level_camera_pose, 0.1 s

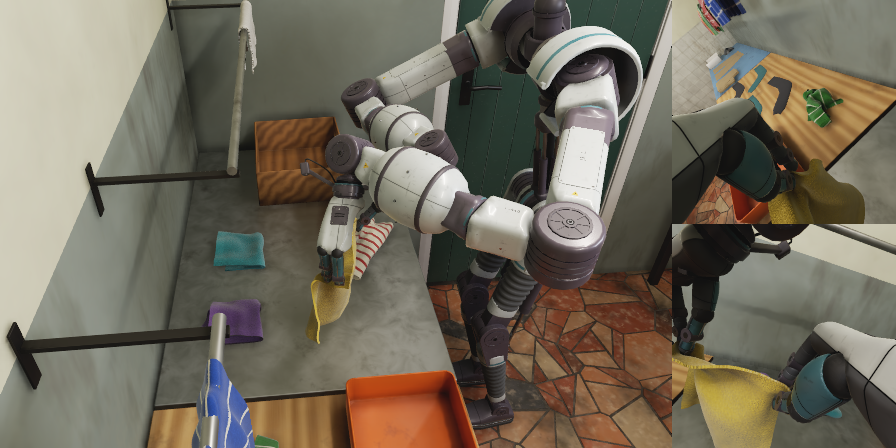R 38 831 1109, -38 88 -28, -93 -36 11, 0, tips 23 47 154, 30 66 155, 6 60 155. L -11 824 917, 1 100 0, 15 0 99, 0, tips 21 -44 154, 34 -62 155, 6 -64 154. Base. Camera 1913, 0 60 80, 100 1 0
R510708527462588472407464511000t500500500i500500500m500500500 L497706479501600500515500599000t500500500i500500500m500500500 B500500500

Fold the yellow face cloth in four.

Rt501524491i499485494m501493496 Lt503472490i495518492m500507496
